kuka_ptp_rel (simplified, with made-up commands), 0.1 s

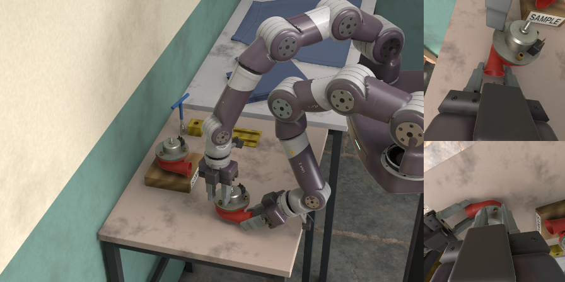R joints -22 56 29 65 0 30 -39, 489 -18 92, 0 0 -100, 88 -48 0, 33. L joints -34 78 26 101 10 -77 5, 407 4 27, 73 -29 -61, -37 -93 -1, 46. Torso joints 841. Base. Camera 506 1338 1269, 0 -81 -59, -100 2 -3

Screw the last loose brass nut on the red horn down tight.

R: PTP_REL {A1 -0.21, A2 -4.12, A3 0.92, A4 3.31, A5 -0.02, A6 -0.17, A7 6.01}
R: GRIP(34.1)
L: GRIP(38.0)
